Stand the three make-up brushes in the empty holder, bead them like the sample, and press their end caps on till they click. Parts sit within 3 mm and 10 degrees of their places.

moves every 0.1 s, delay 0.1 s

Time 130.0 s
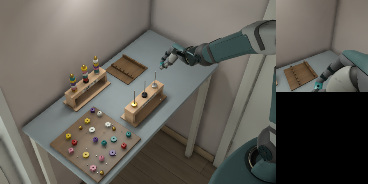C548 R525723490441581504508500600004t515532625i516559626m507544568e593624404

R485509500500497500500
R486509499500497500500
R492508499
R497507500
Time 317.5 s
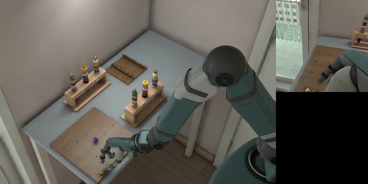C548 R475761403456581461433500575010t515529624i515565625m507543575e552639398

R497504497500499500500
R494508494
R493511493500498500500
R494511494
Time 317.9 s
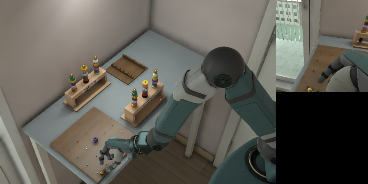C548 R474763402457581460433500574010t515529624i515565625m507543575e550640398

R495510495500499500500
R495509496500499500500
R497506497
hold
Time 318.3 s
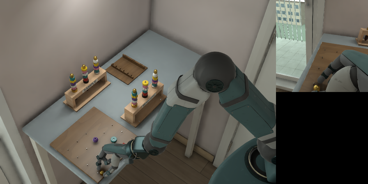C548 R471767399458581459431500573010t515529624i515565625m507543575e546644397

Ri500501500
Rt500504500i500496500
hold
hold
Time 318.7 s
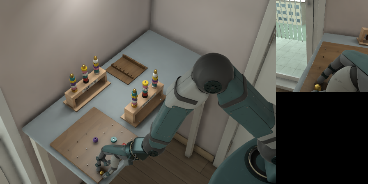C548 R471768399458581459431500572008t515531624i515563625m507543575e546644397

Rt500504500i501496500
Ri501496500
Rt500501500
Rt500502499i500498499m500500499
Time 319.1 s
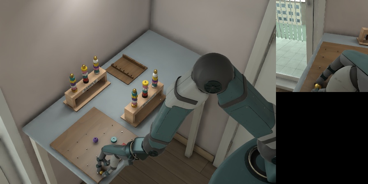C548 R471768399458581459431500572003t515533624i516560626m507543575e546644397

Rt500505498i500496498m500500497
hold
Ri500496499m500500497
Rt500505499m500500497
